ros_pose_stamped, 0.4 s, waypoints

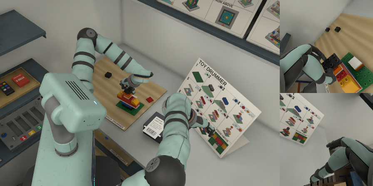R 461 86 326, 0 0 -100, 100 0 0, 81, tips 13 -10 103, 18 89 104, 3 90 105. L 230 504 135, 1 0 -100, 75 -66 1, 17, tips 14 -19 91, 14 -58 91, 5 -38 53. Base. Camera 194 -455 1140, 7 68 -73, 100 -9 1
right_pose: {position: {x: 0.4612, y: 0.0862, z: 0.3256}, orientation: {x: -0.707, y: -0.707, z: 0.002, w: 0.000}}
right_gripper: {position: 0.0806}
right_thumb: {thumb_x: 0.0126, thumb_y: -0.0103, thumb_z: 0.1033}
right_index: {index_x: 0.0178, index_y: 0.0890, index_z: 0.1043}
right_middle: {middle_x: 0.0034, middle_y: 0.0896, middle_z: 0.1053}
left_pose: {position: {x: 0.2302, y: 0.5041, z: 0.1349}, orientation: {x: 0.911, y: 0.413, z: 0.003, w: 0.002}}
left_gripper: {position: 0.0168}
left_thumb: {thumb_x: 0.0142, thumb_y: -0.0185, thumb_z: 0.0912}
left_index: {index_x: 0.0142, index_y: -0.0579, index_z: 0.0913}
left_middle: {middle_x: 0.0053, middle_y: -0.0379, middle_z: 0.0530}
base: {forward: 0.0000, left: 0.0000, turn_left: 0.000}

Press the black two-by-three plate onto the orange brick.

right_pose: {position: {x: 0.4614, y: 0.0864, z: 0.3259}, orientation: {x: -0.707, y: -0.707, z: 0.002, w: 0.000}}
left_pose: {position: {x: 0.2301, y: 0.5043, z: 0.1274}, orientation: {x: 0.909, y: 0.417, z: 0.001, w: 0.000}}
left_gripper: {position: 0.0019}
left_thumb: {thumb_x: 0.0146, thumb_y: -0.0237, thumb_z: 0.0891}
left_index: {index_x: 0.0152, index_y: -0.0510, index_z: 0.0888}
left_middle: {middle_x: 0.0053, middle_y: -0.0374, middle_z: 0.0537}
base: {forward: 0.0001, left: 0.0000, turn_left: -0.001}
